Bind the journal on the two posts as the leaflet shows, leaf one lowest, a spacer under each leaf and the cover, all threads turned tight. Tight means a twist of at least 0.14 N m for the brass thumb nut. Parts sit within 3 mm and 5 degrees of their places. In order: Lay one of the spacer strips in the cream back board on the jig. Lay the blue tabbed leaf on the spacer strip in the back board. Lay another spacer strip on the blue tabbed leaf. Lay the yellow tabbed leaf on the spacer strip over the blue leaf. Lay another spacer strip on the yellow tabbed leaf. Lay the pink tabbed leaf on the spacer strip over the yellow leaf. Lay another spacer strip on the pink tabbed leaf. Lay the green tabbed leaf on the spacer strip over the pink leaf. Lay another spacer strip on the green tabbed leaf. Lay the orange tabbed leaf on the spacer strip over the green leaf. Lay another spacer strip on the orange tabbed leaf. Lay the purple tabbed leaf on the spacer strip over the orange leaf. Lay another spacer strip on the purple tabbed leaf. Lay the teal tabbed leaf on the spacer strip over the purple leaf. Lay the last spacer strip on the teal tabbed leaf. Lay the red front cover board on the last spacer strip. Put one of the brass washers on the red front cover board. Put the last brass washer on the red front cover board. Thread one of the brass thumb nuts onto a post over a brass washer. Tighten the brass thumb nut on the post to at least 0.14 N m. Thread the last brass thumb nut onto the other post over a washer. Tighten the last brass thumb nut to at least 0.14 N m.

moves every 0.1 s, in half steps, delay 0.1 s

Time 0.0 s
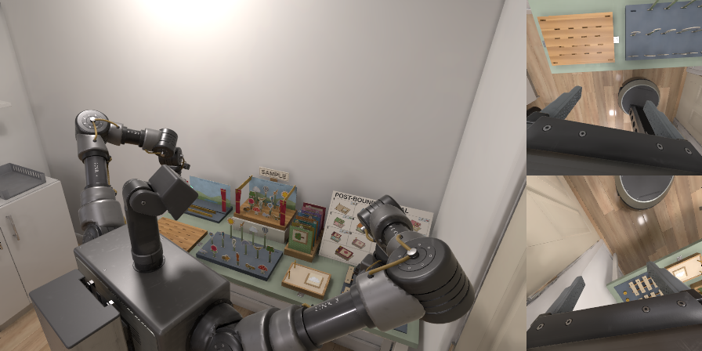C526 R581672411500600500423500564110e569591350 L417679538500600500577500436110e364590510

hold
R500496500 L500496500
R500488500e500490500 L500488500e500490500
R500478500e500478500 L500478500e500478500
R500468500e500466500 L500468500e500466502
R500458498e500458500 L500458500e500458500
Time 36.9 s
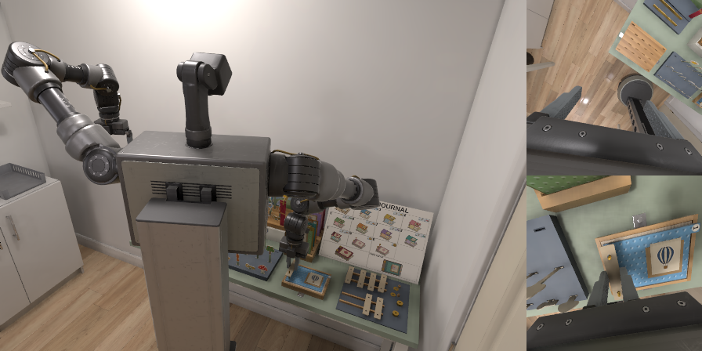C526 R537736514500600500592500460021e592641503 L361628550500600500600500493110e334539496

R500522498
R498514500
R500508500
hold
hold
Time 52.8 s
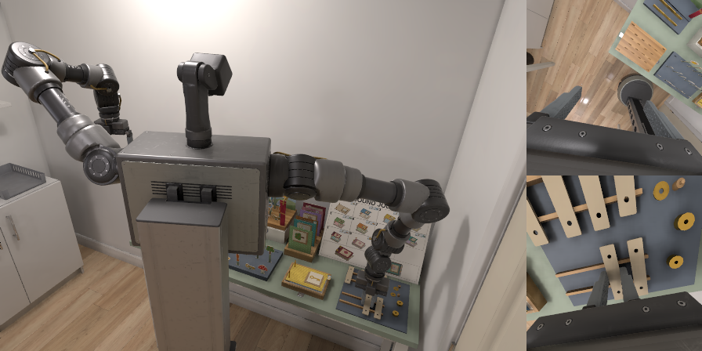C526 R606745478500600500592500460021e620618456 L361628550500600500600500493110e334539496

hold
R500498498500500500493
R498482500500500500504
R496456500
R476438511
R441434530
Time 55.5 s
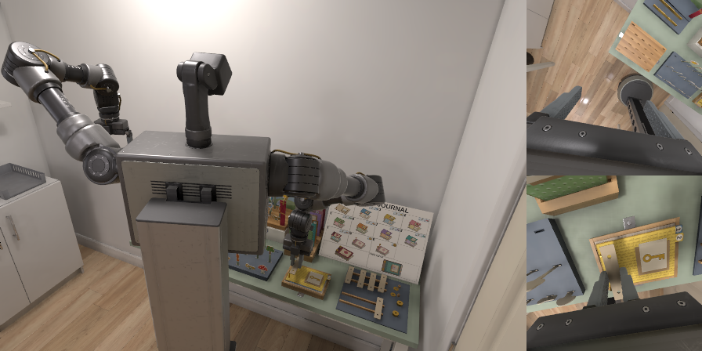C526 R540731513500600500592500460021e596636502 L361628550500600500600500493110e334539496

R484502509
R486502508
R490502504
R494502502
R498504500
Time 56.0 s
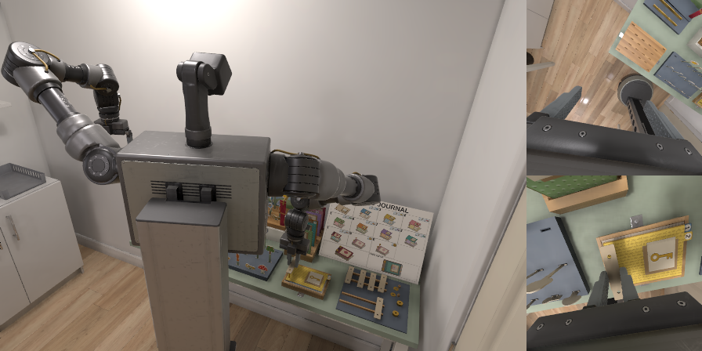C526 R537731514500600500592500460021e593638505 L361628550500600500600500493110e334539496

R500506500
R500508500
R500510500
R500516500
R500522500
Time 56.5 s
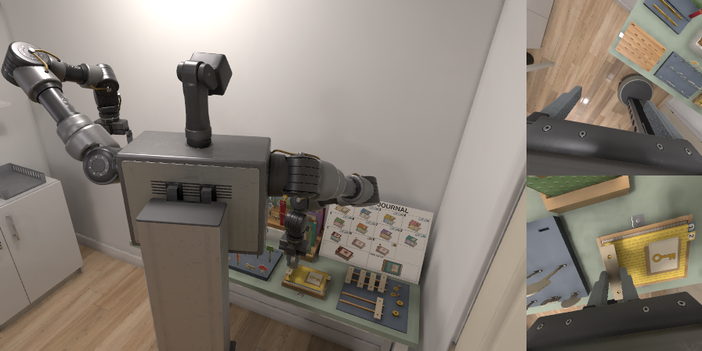C526 R537733514500600500592500460021e592639505 L361628550500600500600500493110e334539496

R500526500
R502530500
R502522500
R500512500
hold
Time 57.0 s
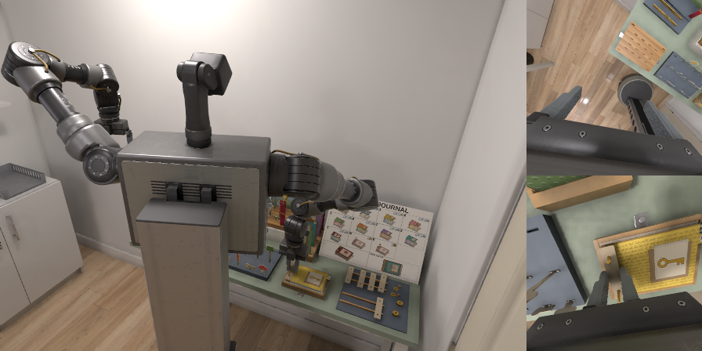C526 R537739514500600500592500460021e591642503 L361628550500600500600500493110e334539496

R498504498
hold
hold
R500502500
R500502500500500500510
R500502500502500500508
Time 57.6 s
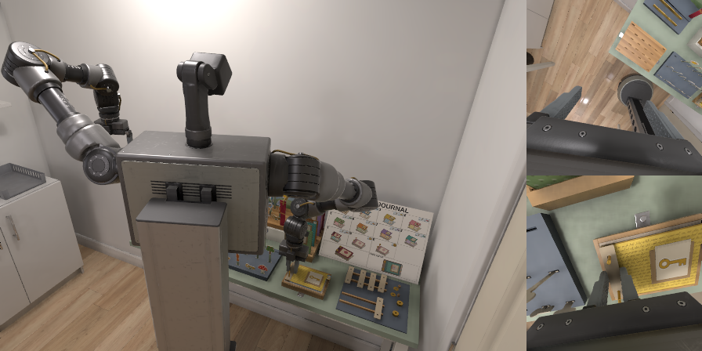C526 R537740514500600499592500460021e591642503 L361628550500600500600500493110e334539496

hold
hold
R500488500500498500500
R500468500500494500500
R502440504500482500500
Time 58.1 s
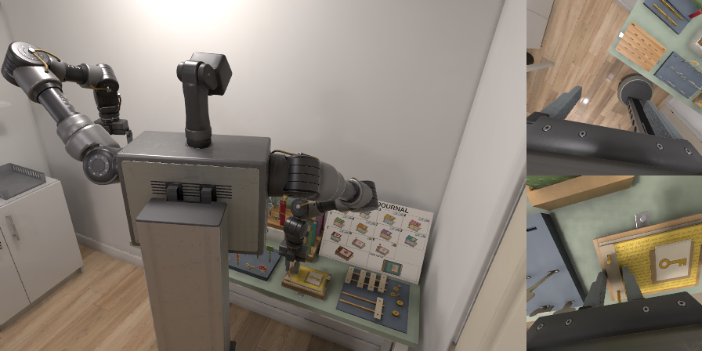C526 R537739514500600500592500461029e591642503 L361628550500600500600500493110e334539496

R504416512500468500500
R509410524500456500500
R517420539498448500500e511424532
R520432549498442500500e507418534
R520438553500440500500
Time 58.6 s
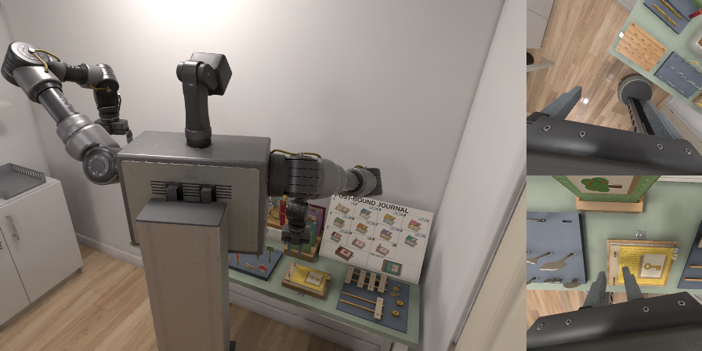C526 R539720519500600500600500490029e594629508 L361628549500600500600500493110e334539496

R520440555500440500500e505430520
R522442557500440500500e499430520
R528448569500442500486e497440516
R535460585500442500500
R543476603500446500500
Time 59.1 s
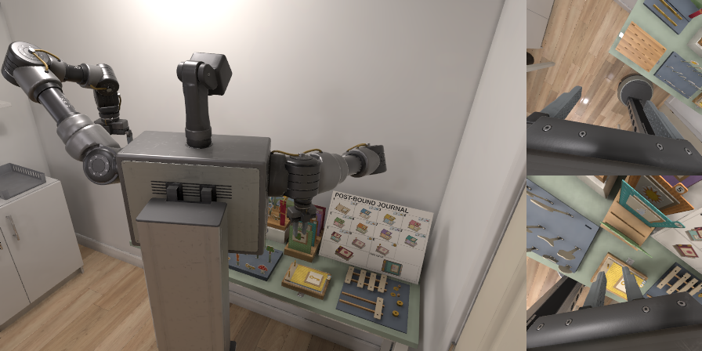C526 R544705534500600500590500543029e596611513 L361628550500600500600500493110e334539496

R548492618500452500500
R550500624500454500500
R552502626500454498500
R550504620502456498500
R546504614502460500500
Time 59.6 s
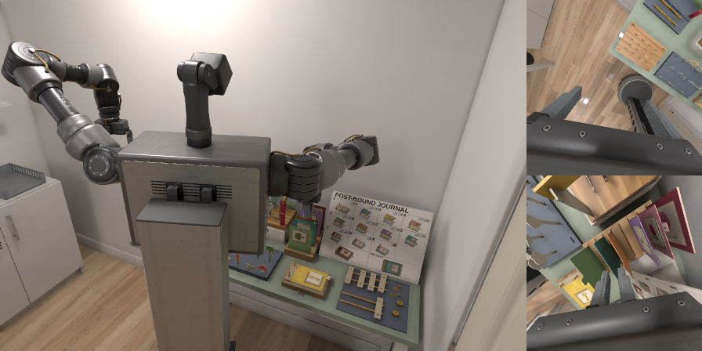C526 R557702564499600499563501578015e589606521 L361628550500600500600500493110e334539496

R541502595502466500500
R528502567502476498500
R517502539502486498500
R507502516
hold
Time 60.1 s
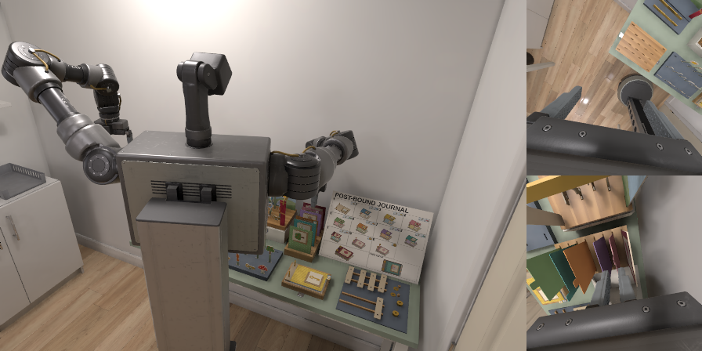C526 R565703585499600500541501591015e574607531 L361628550500600500600500493110e334539496

R500500498
hold
hold
hold
R500514500
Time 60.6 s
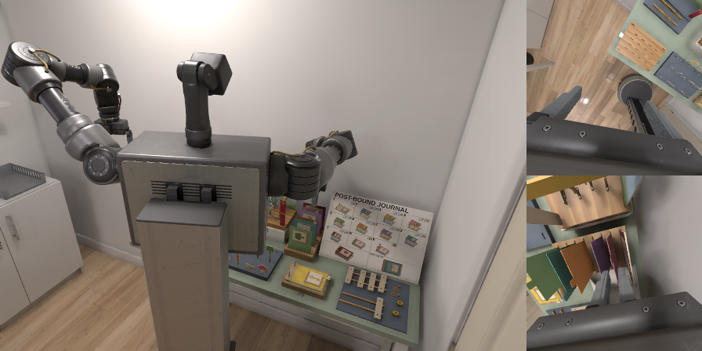C526 R566703586500600500540500591015e573607531 L361628550500600500600500493110e334539496

R498528498
R498542498
R500546498
R498542498
R498532498
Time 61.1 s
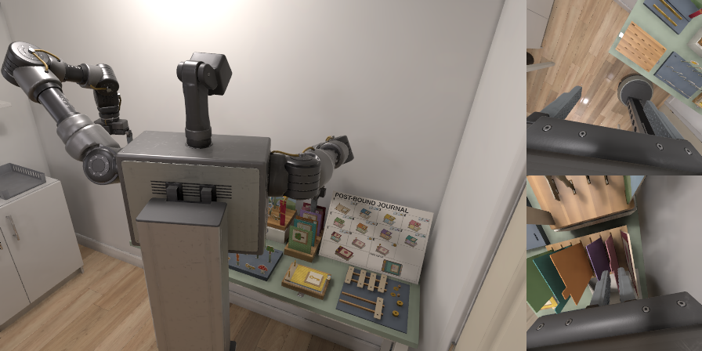C526 R565712586500600500540500591015e571612532 L361628550500600500600500493110e334539496

R500516500
R500506500
hold
hold
hold
R500498500500500500485
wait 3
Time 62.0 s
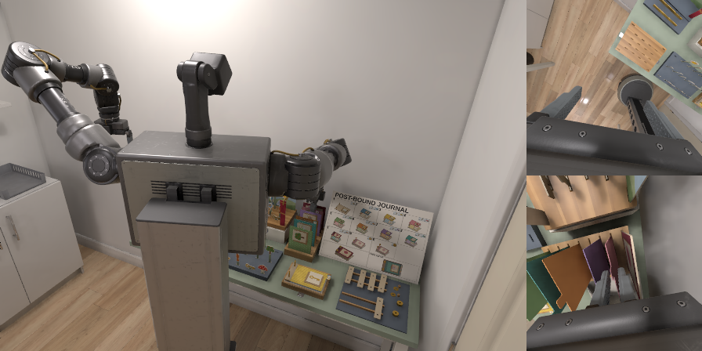C526 R565715586500600500540500591015e569615532 L361628550500600500600500493110e334539496

hold
hold
hold
hold
R500488498
R500466498
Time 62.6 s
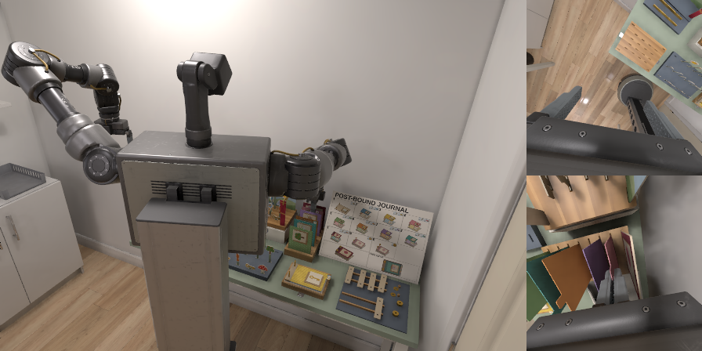C526 R565715586500600500540500592003e569615532 L361628550500600500600500493110e334539496

R500432498
R498398498
R500372498
R498360498
R498364494496502502500e512402490
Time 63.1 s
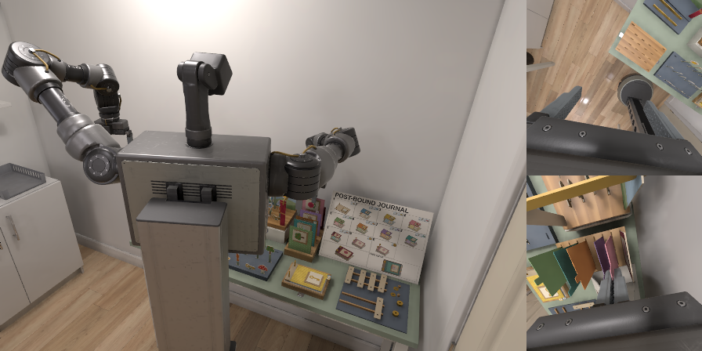C526 R565695586500600501540499591003e576601530 L361628550500600500600500493110e334539496

R498372486494506504500e506402488
R497404468488518512500e511420482
R494454442479534521500e527460475
R494494422475544529500e547496465
R497512414473548533500e561518456
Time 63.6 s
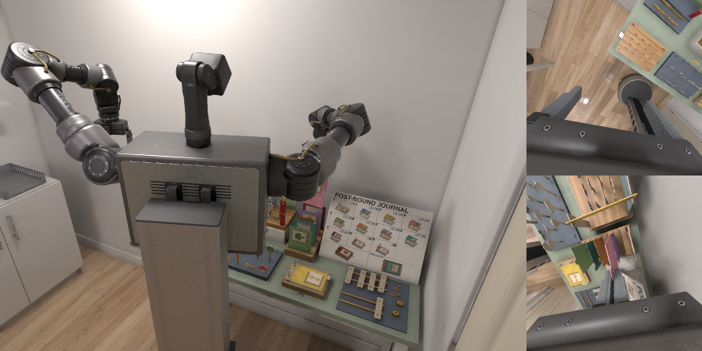C526 R564668579491599493551510585003e581581525 L361628550500600500600500493110e334539496

R497514410471548533500e570524446
R495516406471548533500e576528434
R493520402473548533500e581536421
R495526400475548535500e583552405
R499536400477548537500e584572391
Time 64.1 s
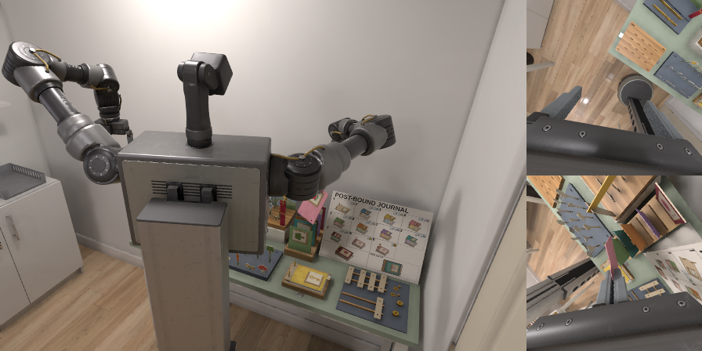C526 R563672556459589481573545551003e599587510 L361628550500600500600500493110e334539496

R505548402481548539500
R509562404487548544500
R511572408493546546500
R509580414497544546500
R507586420501542544500
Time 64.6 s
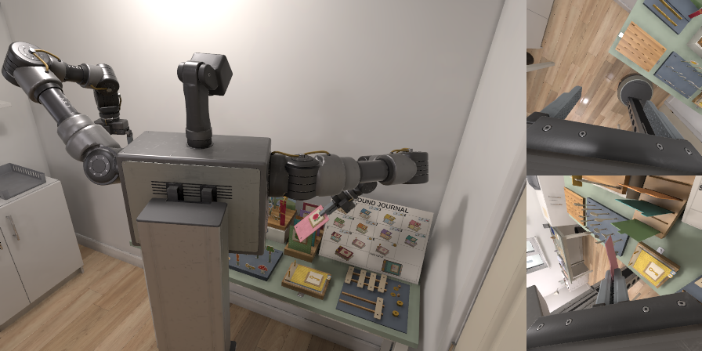C526 R563683533428569491567573516003e617605479 L361628550500600500600500493110e334539496

R504586426503540540500
R502578434503536534500
R500572438503534530500
R498572442503530530500
R494578444503528530500
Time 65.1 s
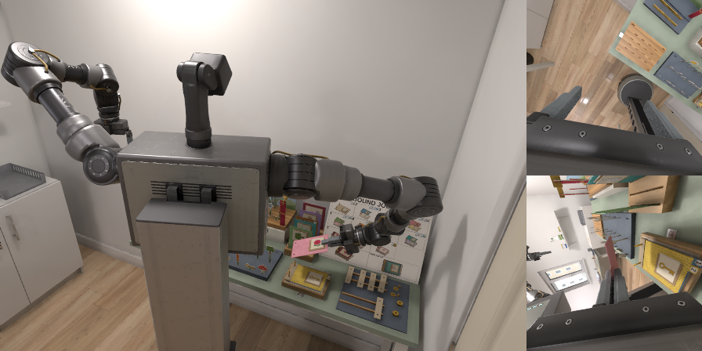C526 R564704515410539518539592497003e619620461 L361628550500600500600500493110e334539496

R490580446503526528500
R491566460501520518500
R495550474502512510500
R496528488502506504500
R496516494
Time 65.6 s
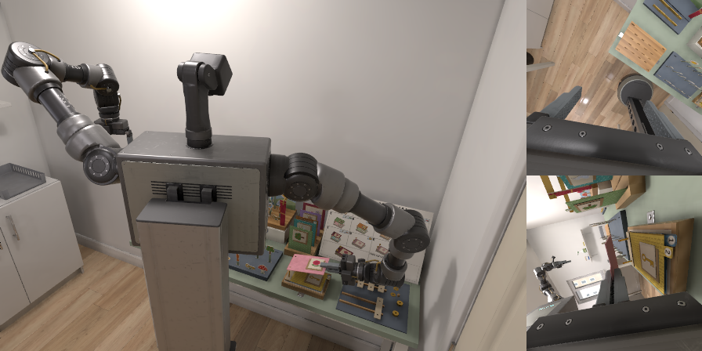C526 R563722503409518538517598493003e611643452 L361628549500600500600500493110e334539496

R498506498500502500500
hold
hold
hold
hold
